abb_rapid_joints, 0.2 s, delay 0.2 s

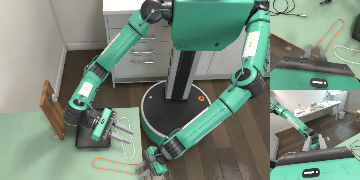R joints 36 42 -5 87 -71 84 -55, 646 -333 274, 27 91 -31, 96 -28 -1, 26. L joints 85 -18 -132 45 -41 15 -27, 691 -291 16, 29 -65 -71, -91 -40 0, 24. Torso joints 635. Camera 997 -299 1021, -60 -2 -80, -3 100 0
T_ROB_R: MoveAbsJ [35.8,42.2,-4.6,87.1,-71.4,84.4,-55.1], vmax, fine, tool0;
T_ROB_R: g_MoveTo 26.0;
T_ROB_L: MoveAbsJ [84.8,-18.5,-131.6,45.3,-41.1,15.0,-27.2], vmax, fine, tool0;
T_ROB_L: g_MoveTo 23.7;
Set_torso [635.0];

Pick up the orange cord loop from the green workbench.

T_ROB_R: MoveAbsJ [36.0,42.1,-4.7,86.6,-71.3,84.6,-55.3], vmax, fine, tool0;
T_ROB_L: MoveAbsJ [84.0,-19.0,-131.5,43.7,-41.2,15.9,-27.7], vmax, fine, tool0;
T_ROB_L: g_MoveTo 20.7;
